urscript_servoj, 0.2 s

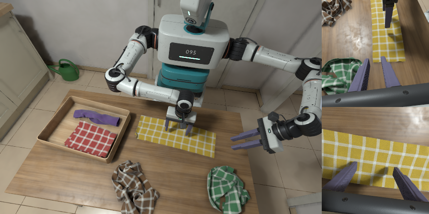R joints 85 15 -89 98 -94 91 88, 409 -6 48, 0 0 -100, -9 -100 0, 96. L joints 110 59 -111 87 -47 74 -72, 491 238 159, -2 -57 -82, -100 3 0, 30. Torso joints 305. Base. Camera 829 -77 800, -59 -3 -80, -14 99 6
servoj([1.4865, 0.2566, -1.5480, 1.7080, -1.6480, 1.5868, 1.5442]) # right
rq_move(65) # right
servoj([1.9220, 1.0304, -1.9367, 1.5168, -0.8153, 1.2944, -1.2526]) # left
rq_move(195) # left
set_torso([0.305])
set_base([0.000, 0.000, 0.0000])

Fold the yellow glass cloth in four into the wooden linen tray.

servoj([1.4531, 0.2612, -1.5754, 1.7076, -1.6864, 1.5542, 1.5410]) # right
